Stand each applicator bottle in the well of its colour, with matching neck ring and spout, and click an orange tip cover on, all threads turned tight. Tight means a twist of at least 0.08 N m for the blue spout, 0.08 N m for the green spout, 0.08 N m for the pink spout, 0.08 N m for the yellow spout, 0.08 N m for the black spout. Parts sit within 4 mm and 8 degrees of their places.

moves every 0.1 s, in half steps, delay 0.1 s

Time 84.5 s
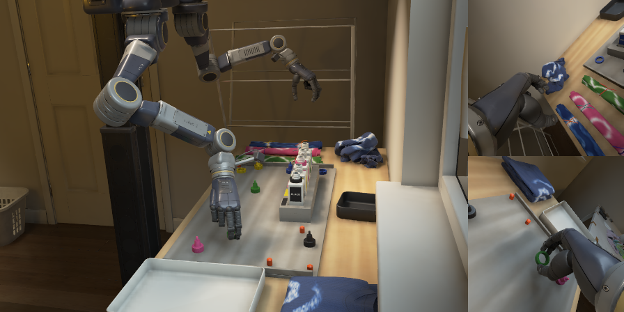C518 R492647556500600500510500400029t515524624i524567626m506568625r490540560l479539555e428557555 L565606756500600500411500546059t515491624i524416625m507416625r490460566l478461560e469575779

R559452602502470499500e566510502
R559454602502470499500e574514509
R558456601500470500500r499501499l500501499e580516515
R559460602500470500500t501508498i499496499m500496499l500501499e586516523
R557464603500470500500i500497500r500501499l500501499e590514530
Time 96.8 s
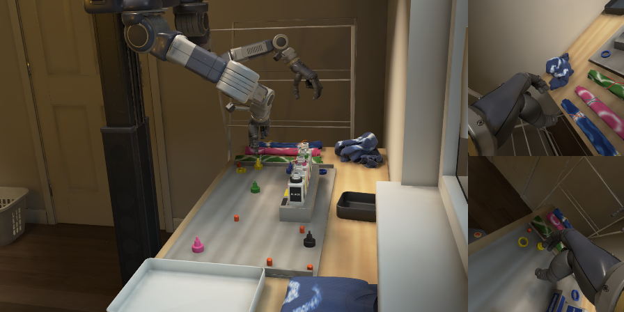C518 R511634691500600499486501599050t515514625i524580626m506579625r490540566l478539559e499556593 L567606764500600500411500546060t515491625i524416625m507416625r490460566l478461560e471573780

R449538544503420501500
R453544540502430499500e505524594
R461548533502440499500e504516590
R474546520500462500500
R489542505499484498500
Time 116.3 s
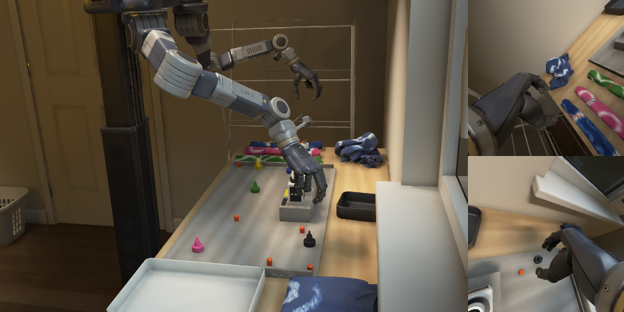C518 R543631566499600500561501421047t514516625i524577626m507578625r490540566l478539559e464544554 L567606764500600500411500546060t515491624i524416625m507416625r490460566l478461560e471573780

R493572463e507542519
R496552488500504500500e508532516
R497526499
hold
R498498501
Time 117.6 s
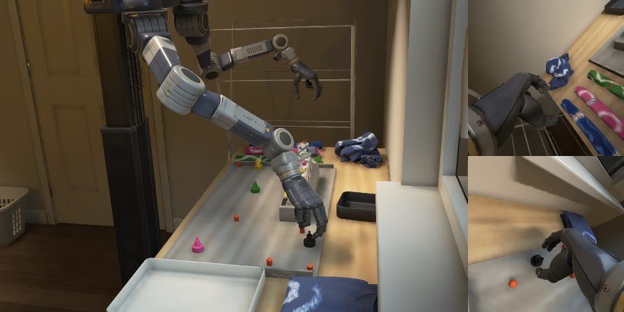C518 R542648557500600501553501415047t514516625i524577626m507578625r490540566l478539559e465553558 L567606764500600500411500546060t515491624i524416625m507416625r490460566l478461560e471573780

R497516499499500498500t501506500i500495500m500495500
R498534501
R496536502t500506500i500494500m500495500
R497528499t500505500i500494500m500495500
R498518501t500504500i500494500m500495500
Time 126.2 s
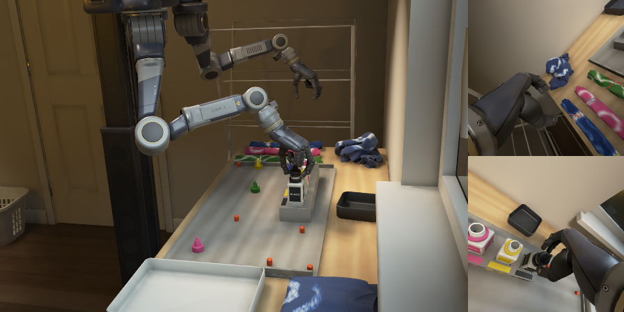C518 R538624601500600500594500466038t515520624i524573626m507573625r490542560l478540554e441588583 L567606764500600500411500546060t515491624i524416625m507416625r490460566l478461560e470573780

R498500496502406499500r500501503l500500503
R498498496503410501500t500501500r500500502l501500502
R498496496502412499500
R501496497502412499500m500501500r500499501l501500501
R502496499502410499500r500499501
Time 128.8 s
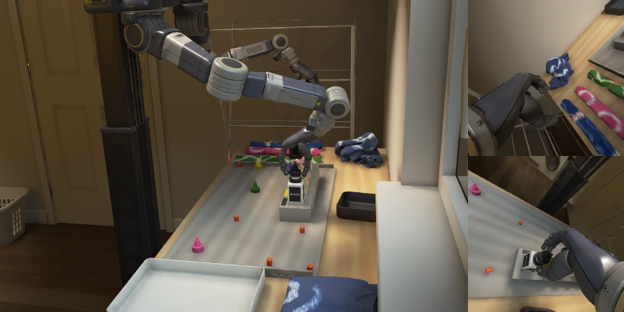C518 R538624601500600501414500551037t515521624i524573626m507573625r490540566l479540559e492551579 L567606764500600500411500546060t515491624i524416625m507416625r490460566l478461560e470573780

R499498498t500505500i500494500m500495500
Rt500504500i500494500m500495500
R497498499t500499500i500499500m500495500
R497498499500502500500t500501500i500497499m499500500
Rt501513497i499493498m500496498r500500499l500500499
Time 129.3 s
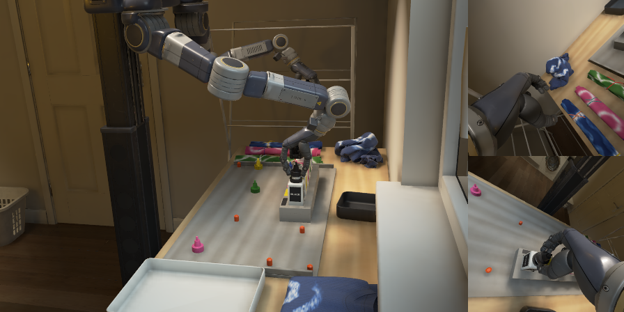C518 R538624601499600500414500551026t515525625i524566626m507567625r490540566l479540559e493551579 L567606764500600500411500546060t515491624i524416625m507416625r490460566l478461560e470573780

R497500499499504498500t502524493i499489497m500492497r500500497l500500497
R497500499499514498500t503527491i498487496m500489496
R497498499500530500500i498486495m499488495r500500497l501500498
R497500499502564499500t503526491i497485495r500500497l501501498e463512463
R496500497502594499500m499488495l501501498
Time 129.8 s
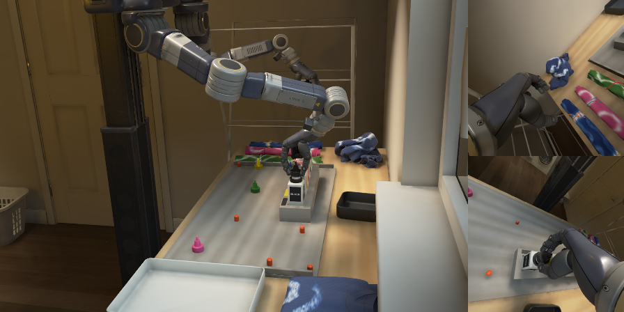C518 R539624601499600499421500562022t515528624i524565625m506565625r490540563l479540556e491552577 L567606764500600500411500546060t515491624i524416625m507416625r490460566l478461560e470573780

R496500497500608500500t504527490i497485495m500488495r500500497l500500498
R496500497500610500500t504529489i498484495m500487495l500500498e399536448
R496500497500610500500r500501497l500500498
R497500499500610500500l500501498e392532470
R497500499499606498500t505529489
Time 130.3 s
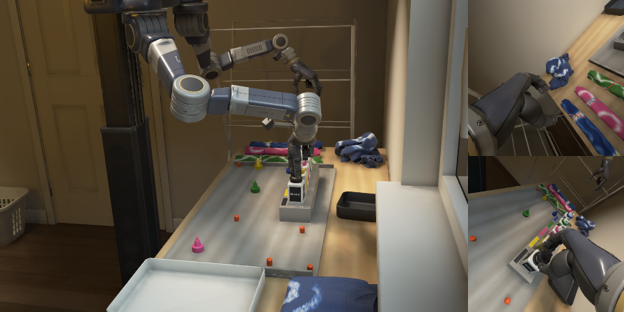C518 R538625601499600500507500600022t514528624i525565625m506565625r491540559l479540553e466561563 L567606764500600500411500546060t515491624i524416625m507416625r490460566l478461560e470573780

R497500499499602498500r499501499l500501499
R497500499500594500500e434514493
R497500499500586500500
R498500501500582500500m499486494r500501499l500500499
R498500501500582500500
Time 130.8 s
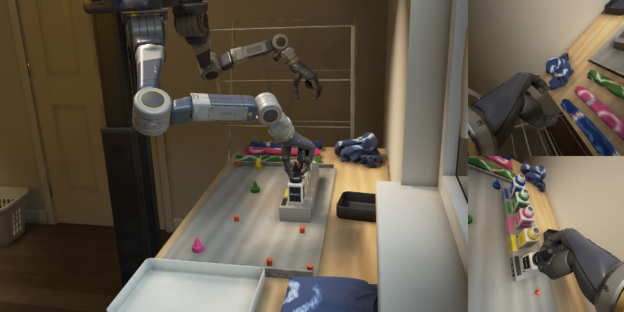C518 R538625601499600500580501561022t515528624i525565625m506565625r490541557l478542552e445566560 L567606764500600500411500546060t515491624i524416625m507416625r490460566l478461560e470573780

R497500499500586500500
R499500498499594498500
R501500497497602499500
R498500496498608501500
R496500497498610501500e562540576
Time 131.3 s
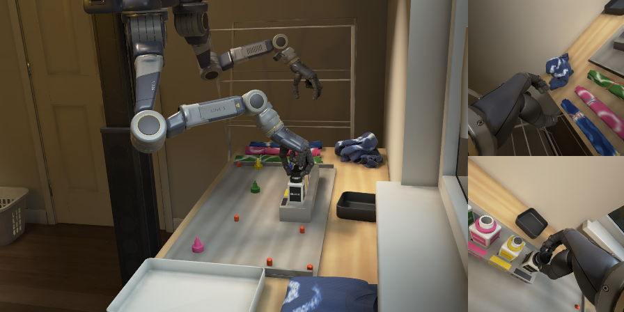C518 R538625601500600501596500472022t515528624i525565625m506565625r490542556l478542551e441585578 L567606764500600500411500546060t515491624i524416625m507416625r490460566l478461560e471573780

R496502497499610503500
R496502497498608501500e596498538
R496502500498574501500
R496498500498530501500
Rt506529489i496483494r500501500
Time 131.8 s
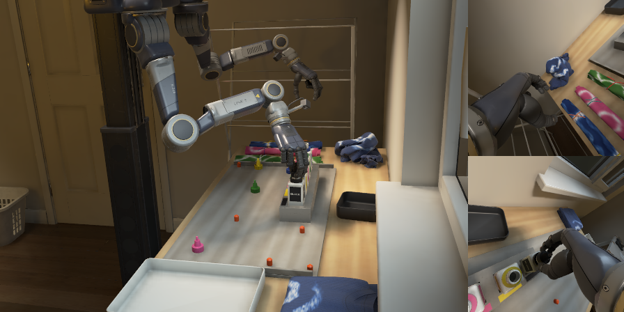C518 R538625601501600500535500407022t515528624i525565626m506565625r490542556l478542551e459589592 L567606764500600500411500546060t515491624i524416625m507416625r490460566l478461560e471573780

hold
R497500499
hold
R499500498
hold
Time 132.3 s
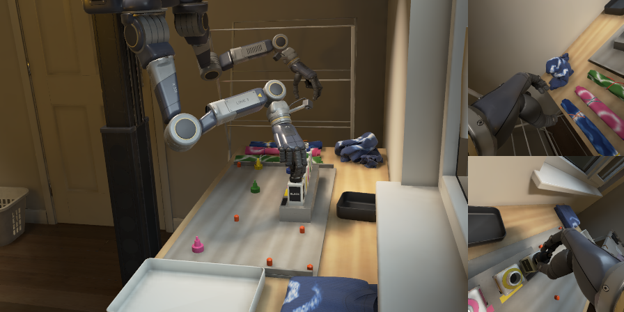C518 R538625601501600500533500406022t517528624i523565626m505564625r490543556l478542551e460589592 L567606764500600500411500546060t515491625i524416625m507416625r490460566l478461560e470573780

Rt503529489m500488495
Rt502520494i499489497m500492497
Rt500505499i500497499m500498499
Rt500499500i500501500m500501500
Rt500498500i499502500m500502500
R499500498500486500500t500497500i499503500m500503500
R499500498500446500500t500495500i500505500m500505500r500500501l500500501
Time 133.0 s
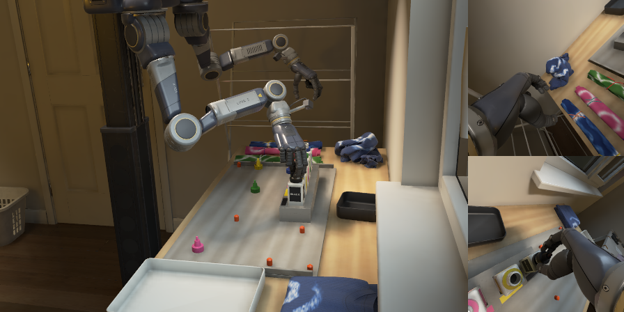C518 R538625601500600500533500406027t516525625i523567626m505566625r490543556l478542551e460589592 L567606764500600500411500546060t515491624i524416625m507416625r490460566l478461560e470573780

R496500497500412500500t499495500i500505500m500506500r500499502l500499503e423506472
R496498497502398499500t499497500i501503500m501504500r500498506l501497504
R497498499502396499500t499499500r500499504l500499504e432478445
R498498501500396500500l500500502
R497500499500398500500r500500502l500500502e474436410
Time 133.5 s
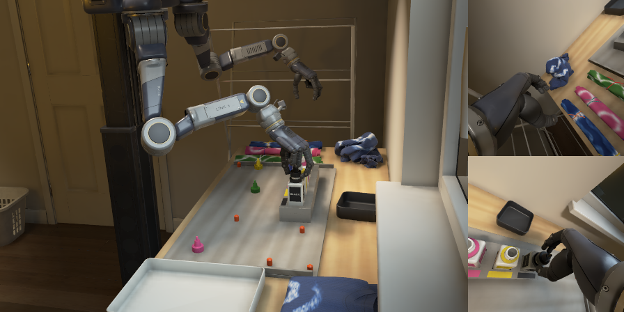C518 R538625601500600501584501446037t516520625i523573626m506573625r490541560l478539554e443588583 L567606764500600500411500546060t515491624i524416625m507416625r490460566l478461560e470573780

R499500498502404499500
R498500496503410501500r500500502l501500502
R498498496503412501500r500500502
R499496498502414499500r500500502l500500502
R500496500502414499500l500500502
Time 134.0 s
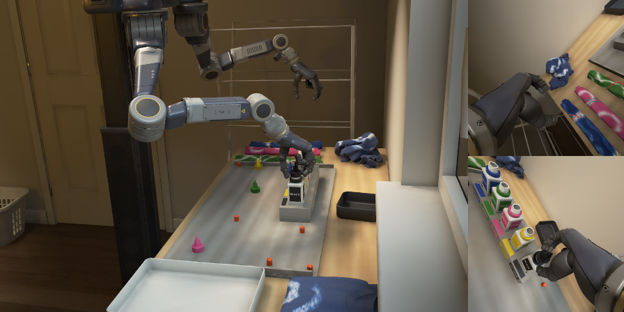C518 R538625601499600499591501542038t515520625i524573626m506573625r490541564l479540558e443569562 L567606764500600500411500546060t515491624i524416625m507416625r490460566l478461560e471573780

R501496502502412499500r500499501
R501496502502406499500r500499501
R501498502502400499500
R500498500502396499500e603472526
R498498501500396500500
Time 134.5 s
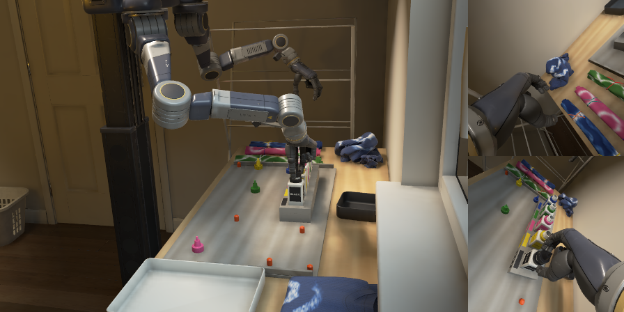C518 R538625601499600500527500596038t515520625i524573626m506573625r490540566l478540559e461562561 L567606764500600500411500546060t515491624i524416625m507416625r490460566l478461560e470573780

R498498501500396500500
R496498502500396500500e601464556
R496498502500396500500
R497498499499396498500
R497500499500424500500
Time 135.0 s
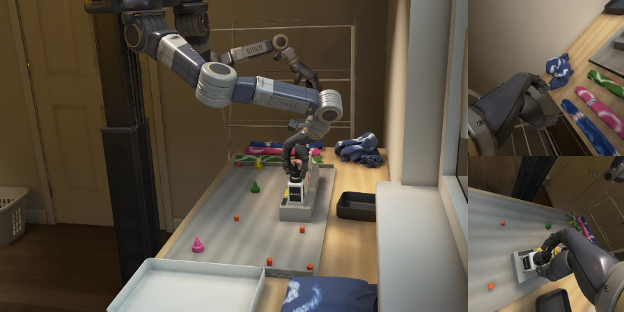C518 R539625601500600500442500581038t515520625i524573626m506573625r490540566l478540559e488553574 L567606764500600500411500546060t515491624i524416625m507416625r490460566l478461560e470573780

R497500499500466500500
hold
hold
R496498497
Rt500501500i500498500
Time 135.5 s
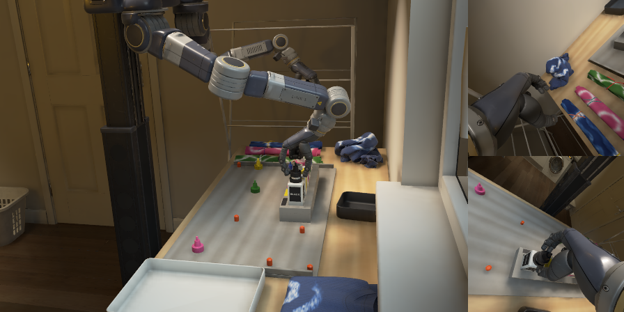C518 R539625601500600500412500548038t515520625i524573626m506573625r490540566l478540559e494551580 L567606764500600500411500546060t515491624i524416625m507416625r490460566l478461560e470573780

Rt500506500i500494500m500496500e505494502
R497500499500502500500i500494500
Rt500505500i500493500m500496501
R496498497500502500500t500505500i500493500m500496501
Rt500500499i500499499m500495500
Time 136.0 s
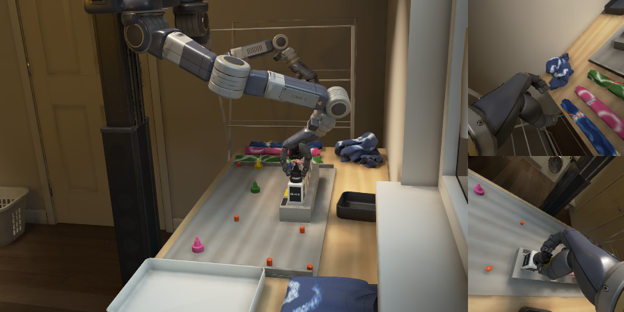C518 R539625601500600500413500549029t515525625i524567626m506569625r490540566l478540559e494550580 L567606764500600500411500546060t515491625i524416625m507416625r490460566l478461560e470573780

Rt500500499m500494499
R497500499t500502499i499497499m500499499
R496500500500502500500t501515497i499490498m500495498r500500499l501500499
R497500499500510500500t502524494i498487497m500492497r500500497l501500497
R497498499500522500500t502524493m500491496
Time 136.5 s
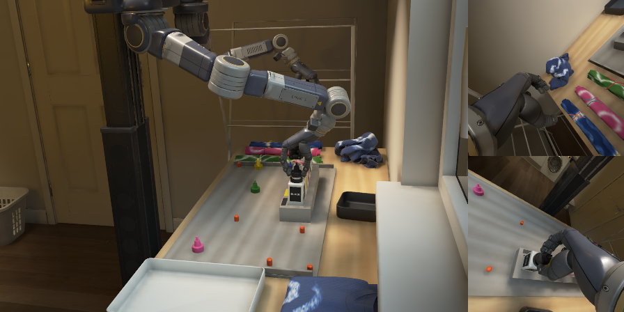C518 R538625601499600500413500550025t515525624i524564626m506565625r490540566l479540559e493550579 L567606764500600500411500546060t515491625i524416625m507416625r490460566l478461560e470573780

R497500499499552498500t503523493i498487496m499490496r500500497l500500497
R496500497501586497500i498486496r500500497e441520447
R496500497502604499500t503523493r500500497l500500498
R496500497500610500500t504525492i497485495m500489495r500500497l501501498e403534442
R496500497500612500500t504528491i497484495m500488495r500501497l501501498
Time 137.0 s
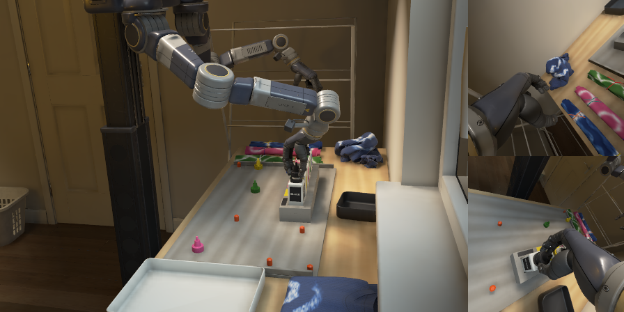C518 R538625601500600500456500590023t514527624i525564626m505565625r490540561l479540555e481555569 L567606764500600500411500546060t515491624i524416625m507416625r490460566l478461560e470573780

R496500497500612500500t504530489i497483494m500487495l500501498e388534461
R499500498499608498500r499501498l500500498
R497500499499602498500l500501498e409520484
R497500499500594500500r500501499l500501499
R497500499500586500500
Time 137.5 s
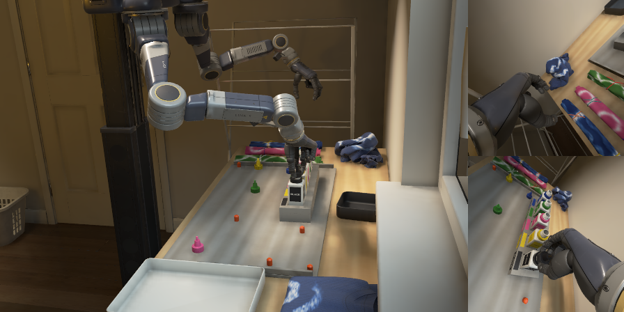C518 R538625601499600499555501584022t515527624i525564626m506565625r490541557l479541552e453563560 L567606764500600500411500546060t515491624i524416625m507416625r490460566l478461560e470573780

R497502499500580500500
R496502502500580500500t504529489r499501499
R498500501500582500500
R499500498499586498500
R498500496497594499500
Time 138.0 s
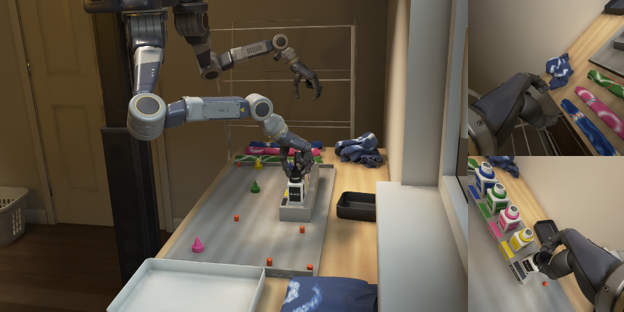C518 R538625601499600501598501521022t515527624i525564626m506565625r490542556l478542551e441571564 L567606764500600500411500546060t515491625i524416625m507416625r490460566l478461560e471573780

R498500496498604501500e521578590
R499500498498610501500i496482493r500501500
R497500499498612501500e570536572
R495502498498612501500
R496502497498602501500e590498539
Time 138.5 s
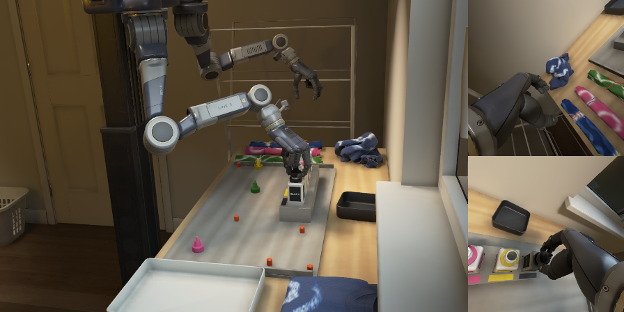C518 R538625601500600501579500439022t515527624i524564626m506565625r490543556l478542551e448589586 L567606764500600500411500546060t515491624i524416625m507416625r490460566l478461560e471573780

R496500500498560501500
R497498499498520501500
hold
hold
hold
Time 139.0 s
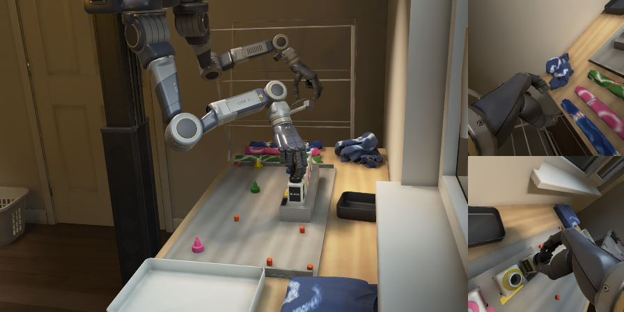C518 R538625601501600500532500405022t515527624i523564626m506564625r490543556l478542551e460589591 L567606764500600500411500546060t515491625i524416625m507416625r490460566l478461560e470573780

hold
hold
R499500498
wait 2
Rt503521494i498487496m500491497
Rt501506499i500496499m500497499
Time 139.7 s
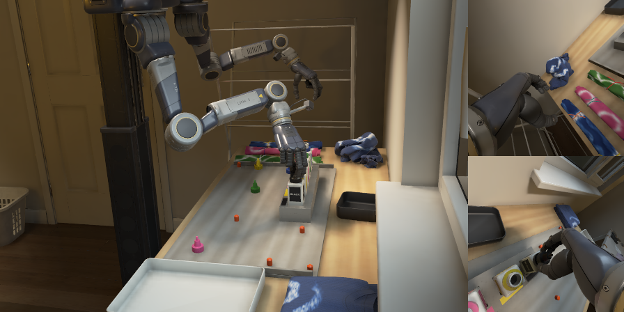C518 R538625601500600500532500405023t515527624i524564626m506565626r490543556l478542551e460589591 L567606764500600500411500546060t515491624i524416625m507416625r490460566l478461560e470573780

Rt500499500i500501500m500501500
R496498497500492500500t500498500i500502500m500502500
R496500497500454500500t500497500i499503500m500503500
R498500496500414500500t500497500i499505500m500504500e425506471
R496498497500398500500t500495500i500507500m500506500r500500503l500500503e417494457
R497498499502394499500t500497500i500504500r500500504l501498505
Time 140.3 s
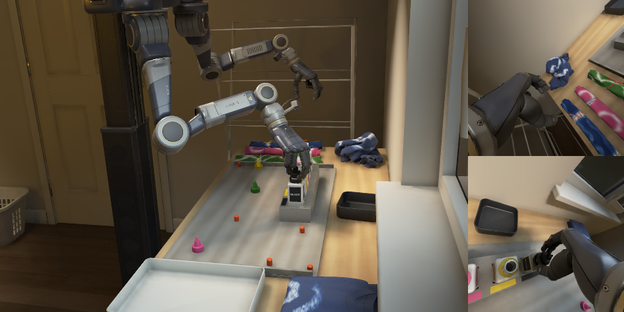C518 R538625601500600500562500421031t515523625i523569626m506568626r490543556l478542551e451590588 L567606764500600500411500546060t515491624i524416625m507416625r490460566l478461560e470573780

R500500500502394499500t500499500r501496505l500499503e448456425
R500500500500396500500r500498505l501498504
R499500498500402500500r500500503
R499500498503410501500r500501503l501499503
R499498498503416501500r500500502l500500502
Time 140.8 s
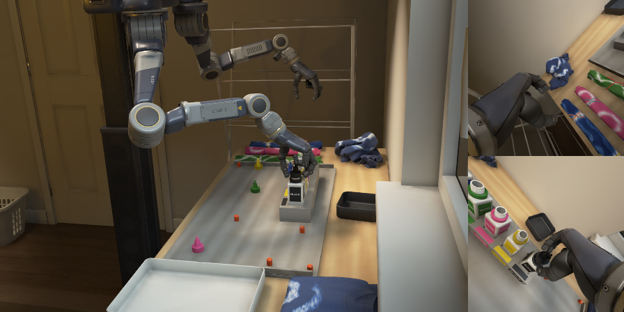C518 R538626601499600499599501516038t515520625i523573626m506573626r490541564l479539558e440577568 L567606764500600500411500546060t515491624i524416625m507416625r490460566l478461560e471573780

R499496498502420499500
R499496498502420499500r500499501
R500496500502418499500
R501498502502412499500
R501498502502404499500
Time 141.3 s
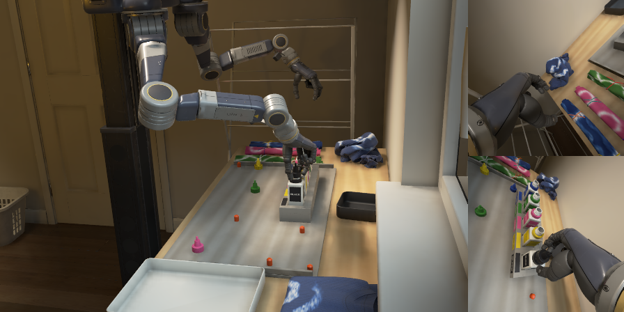C518 R538625601499600499560501580038t515520625i523573626m506573626r490540566l479539559e450562558 L567606764500600500411500546060t515491624i524416625m507416625r490460566l478461560e470573780

R499498503502396499500
R499498503500394500500e609468532
R497498504500394500500
R496498502500394500500
R496498500500394500500e595466564
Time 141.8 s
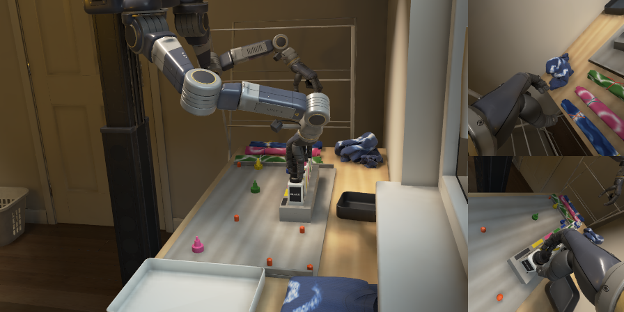C518 R539625601500600500466500594038t515520625i523573626m506573626r490540566l479539559e476556566 L567606764500600500411500546060t515491624i524416625m507416625r490460566l478461560e470573780

R496498500500394500500
R497498499500406500500
R497500499500444500500
hold
hold
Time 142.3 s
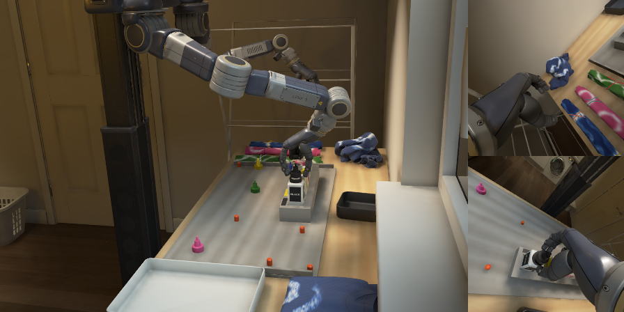C518 R539625602500600500411499545038t515520625i523573626m506573626r490540566l479539559e494550580 L567606764500600500411500546060t515491624i524416625m507416625r490460566l478461560e470573780

hold
hold
R496500500499500498500t500506500i501493500m500494500
hold
Rt500506500i500492500m501494500
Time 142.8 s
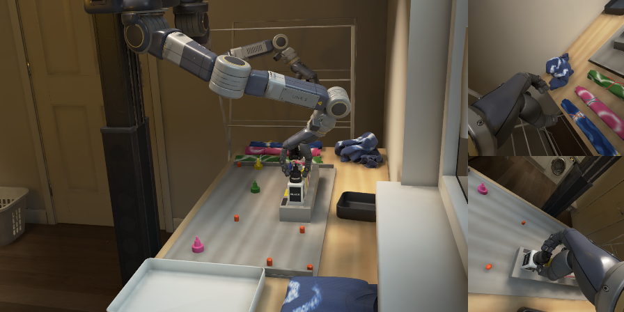C518 R539625602500600500411500545035t515522625i524571626m506571626r490540566l479539559e494550580 L567606764500600500411500546060t515491624i524416625m507416625r490460566l478461560e470573780

R497500499t500505500i500492500m501494500
Rt500500499i500498499m500494499
Rt501508498i499494498m500497498
Rt502522493i498490496m499493496r500501498l500500498
R497500499500504500500t503532489i498485495m499489495r500500497
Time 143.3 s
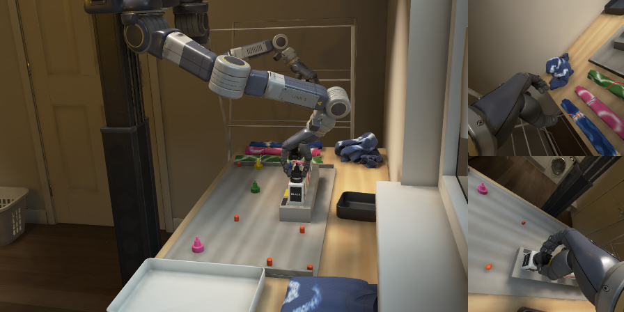C518 R538625602500600500411500546025t515524625i524564626m506564625r490540566l479539559e494550580 L567606764500600500411500546060t515491625i524416625m507416625r490460566l478461560e470573780

R497498499500516500500t503529490r500500497l501500497
R497498499500532500500i497484495m500488495r500500497e488500486
R496500497499562498500t504529490m500487495r500500497l501501498
R498500496499592498500r500500497l500501498
R498500496502606499500t505530488i497483494m499487494r500500497l500500498e417528439
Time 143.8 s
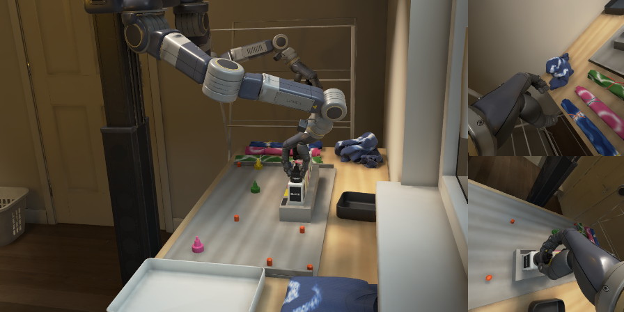C518 R539625602500600499433501574022t514527624i525564626m506564625r490540561l479540555e490551576 L567606764500600500411500546060t515491624i524416625m507416625r490460566l478461560e470573780

R498500496500610500500t505532487i497482493m499485493l500500498
R496500497500610500500r500501497l500501498e396530450
R496500497500608500500m500486494l500501498
R496500497500606500500e400524471
R496500497499604498500r499501499l500501499
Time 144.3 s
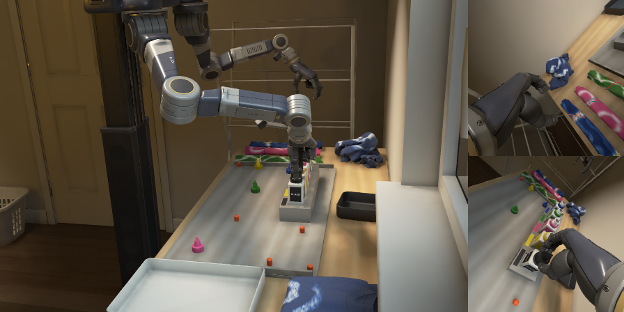C518 R539625601499600499530501595021t514528624i525563626m506564625r491541557l479541552e463560561 L567606764500600500411500546060t515491624i524416625m507416625r490460566l478461560e470573780

R497500499499596498500
R497500499500586500500e443528507
R497500499500582500500t506532487r500502499
R498500501500580500500e465550532
R498500501500582500500
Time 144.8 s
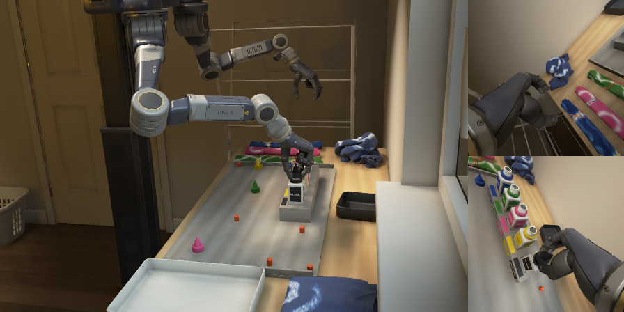C518 R538626601499600500591501540021t514528624i525563626m506564625r490543556l478542551e444566560 L567606764500600500411500546060t515491624i524416625m507416625r490460566l478461560e471573780

R497500499500590500500
R498500496498598501500
R498500496498604501500
R496500497498606501500e546550582
R495500498498598501500
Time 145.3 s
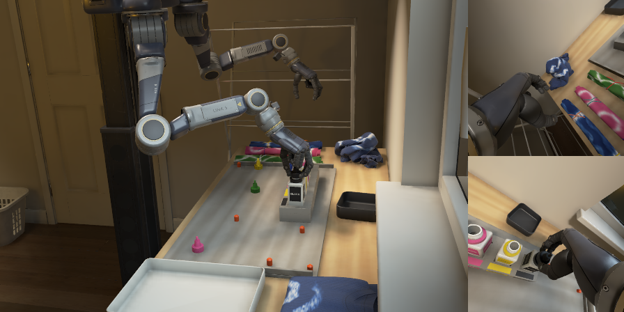C518 R538625601500600502593501463021t514528624i525563626m506564625r490543556l478542551e441586580 L567606764500600500411500546060t515491624i524416625m507416625r490460566l478461560e471573780

R495502498496584502500t507532487i495482493
R496502500496570502500e564500524
R496502500498558501500
R496500497500546500500
R496500497500536500500t513532487m499484493
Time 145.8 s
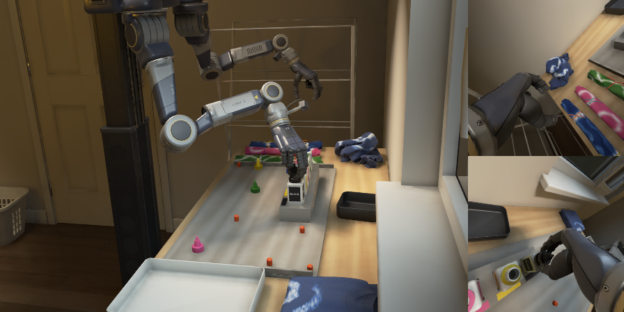C518 R538626601500600500539500408021t509528624i523563625m506566625r490543556l478542551e457590591 L567606764500600500411500546060t515491624i524416625m507416625r490460566l478461560e471573780

R496500497500520500500
R496500497501508502500t518532487i498483494
hold
R495500498500502500500
Rt519532487m500483493
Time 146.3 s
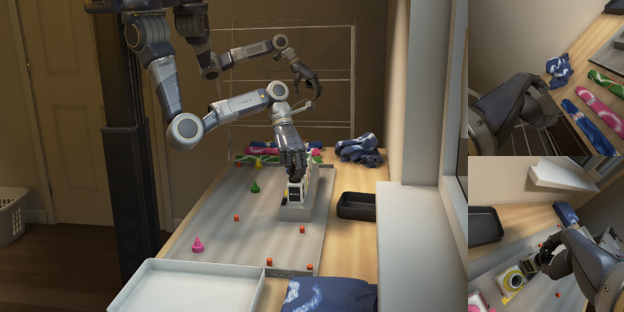C518 R538626601500600501528501404020t507529623i525562625m506566625r490543556l478542551e461589593 L567606764500600500411500546060t515491624i524416625m507416625r490460566l478461560e470573780

hold
Rt514525492i496487496m499487495
R497500499500500500500t505509499i498496499m499495499
R498500496500498500500t499499500i500501500m499501500
R496500497501498502500t500498500i500502500m500502500
R497496499500492500500t501498500i500503500m500503500
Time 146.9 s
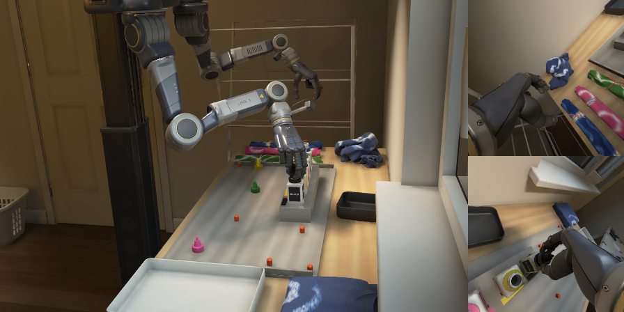C518 R538626601500600500529500404023t507527624i526562625m506567626r490543556l478542551e460589593 L567606764500600500411500546060t515491624i524416625m507416625r490460566l478461560e470573780

R497486499500466500500t501497500i500504500m500504500e476500483
R497476499502440499500t504489500i500514500m500511500r500498504l501498502e456500471
R496464497502418499500t506490501i499512500m500508500l500499502e441496463
R496456497500408500500i498508500r500498507l500498505e440488457
R487462493500428500500t504499500r500500504l500499504e450486463
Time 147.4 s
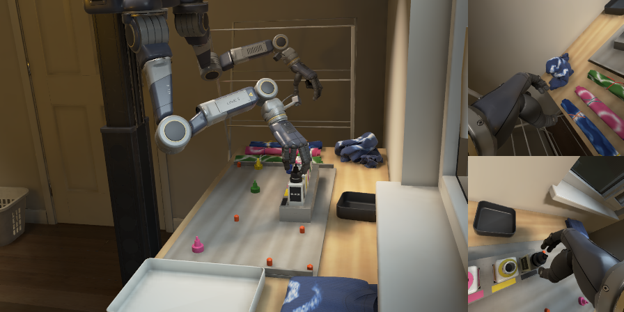C518 R538621601499600501566501425044t511517624i526576626m506577626r490541559l478541553e451589587 L567606764500600500411500546060t515491624i524416625m507416625r490460566l478461560e470573780

R477476485500454500500r500500504e452490473
R460488475502454499500l501500502e430488473
R446496465502440499500r500500502e407474462
R433504456500430500500r500500502l500500502e398452449
R426512452500424500500e403428437
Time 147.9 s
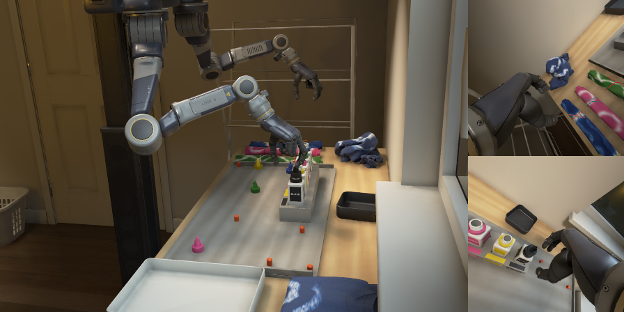C518 R530615596499600500597501474047t515516624i524578626m506578626r490541564l479539558e433585578 L567606764500600500411500546060t515491625i524416625m507416625r490460566l478461560e471573780

R427518454501424502500r500499501l500500501e419414438
R432520454501426502500e440416448
R434520455500428500500e460424457
R436520454500428500500e478432462
R434522455500426500500e494456476
